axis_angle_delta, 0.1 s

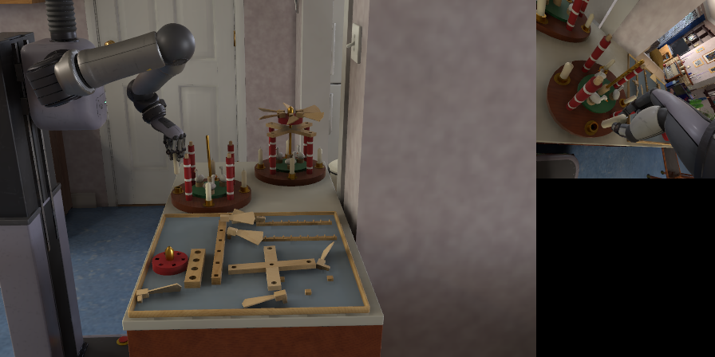R 300 30 125, -1 2 -100, 86 -51 -2, 3, tips 13 27 104, 13 48 105, 6 38 53, -8 36 47. Base. Camera 503 -1403 598, 3 94 -35, 100 -4 -1

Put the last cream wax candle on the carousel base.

position: -0.1 0.1 -3.2; rotation: 0.86 -0.08 0.50 0.2; gripper: 0.0; thumb: 0.1 1.3 -0.4; index: 0.2 -1.2 -0.5; middle: 0.0 -0.1 0.0; ring: 0.0 0.0 0.0
base: 0.0 0.0 0.0
